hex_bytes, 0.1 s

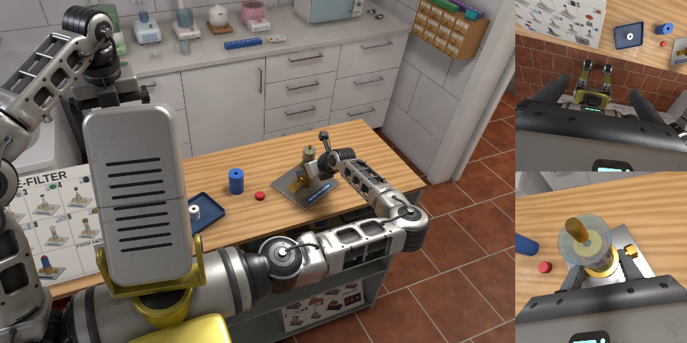R 171 854 920, -34 74 59, 87 0 50, 58. L -273 467 616, 0 100 0, 94 0 35, 110. Base. Camera 931, 1 68 73, 100 -1 0

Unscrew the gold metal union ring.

7FD8068059007FD6E0876800800800800800800000800800800
